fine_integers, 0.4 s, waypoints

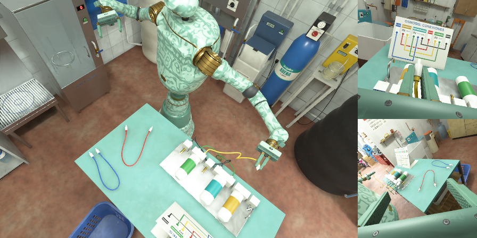R 330 -286 436, 33 89 -31, 86 -41 -29, 110. L 57 760 253, 93 30 -22, 30 -95 -3, 14. Base. Camera 636 741 1186, -36 -38 -85, -82 56 9
33050,-28615,43554,-18293,-8937,-10688,11000,5663,76033,25283,-22773,-3235,-18196,1375,0,0,0

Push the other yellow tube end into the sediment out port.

33069,-28571,43534,-18302,-8932,-10736,11000,2522,76504,16033,-23947,-2353,-15194,0,8,5,-5
